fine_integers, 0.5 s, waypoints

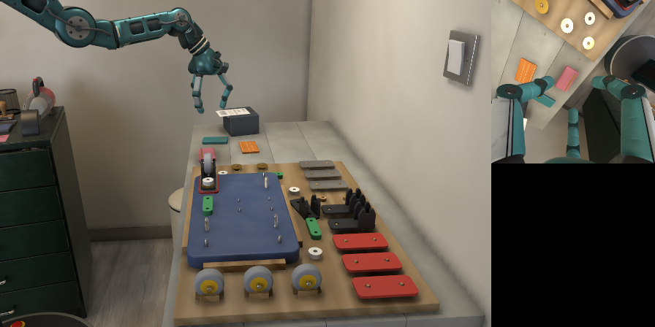R 599 292 993, 0 0 -100, -99 -15 0, 67, tips 0 -42 152, 36 21 152, -36 21 152. Base. Camera 720 -913 1323, -1 92 -40, 100 0 -1
59937,29154,99291,23835,-20463,36,6738,0,-4232,15220,3608,2083,15226,-3637,2100,15247,0,0,0

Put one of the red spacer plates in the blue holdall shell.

59952,29150,99265,23816,-20493,21,6762,0,-4256,15224,3622,2129,15232,-3649,2145,15252,2273,-45,-439
